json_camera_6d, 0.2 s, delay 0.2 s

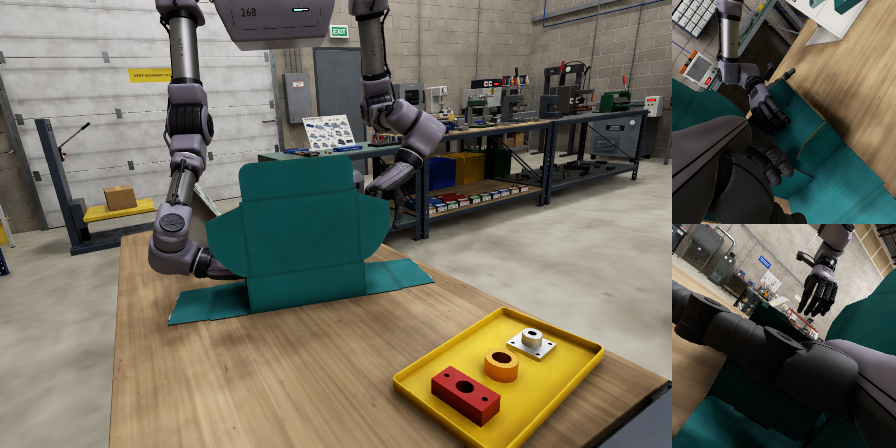R -151 154 817, 52 80 29, 85 -53 -5, 59, tips 123 11 37, 24 86 125, 5 84 124, -14 85 122, -36 86 110. L 110 1 837, 9 99 8, 98 -10 17, 36, tips 15 -21 124, 23 -72 125, 5 -73 126, -13 -73 121, -34 -73 109. Base. Camera 378, -7 -95 -30
{"right": {"position": [-0.151, 0.154, 0.817], "rotation": [-0.108, -0.271, 0.957, 0.847, -0.529, -0.054], "gripper": 0.059, "thumb": [0.123, 0.011, 0.037], "index": [0.024, 0.086, 0.125], "middle": [0.005, 0.084, 0.124], "ring": [-0.014, 0.085, 0.122], "little": [-0.036, 0.086, 0.110]}, "left": {"position": [0.110, 0.001, 0.837], "rotation": [-0.178, -0.061, 0.982, 0.980, -0.099, 0.171], "gripper": 0.036, "thumb": [0.015, -0.021, 0.124], "index": [0.023, -0.072, 0.125], "middle": [0.005, -0.073, 0.126], "ring": [-0.013, -0.073, 0.121], "little": [-0.034, -0.073, 0.109]}, "base": [0.000, 0.000, 0.000]}

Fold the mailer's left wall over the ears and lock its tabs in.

{"right": {"position": [-0.149, 0.160, 0.823], "rotation": [-0.108, -0.291, 0.950, 0.851, -0.521, -0.063], "gripper": 0.057, "thumb": [0.124, 0.012, 0.038], "index": [0.024, 0.086, 0.125], "middle": [0.005, 0.081, 0.125], "ring": [-0.014, 0.086, 0.121], "little": [-0.036, 0.086, 0.110]}, "left": {"position": [0.141, -0.005, 0.842], "rotation": [-0.192, -0.146, 0.971, 0.972, -0.162, 0.168], "gripper": 0.036, "thumb": [0.015, -0.021, 0.124], "index": [0.023, -0.073, 0.126], "middle": [0.005, -0.073, 0.125], "ring": [-0.013, -0.073, 0.121], "little": [-0.034, -0.073, 0.109]}, "base": [0.000, 0.000, 0.000]}
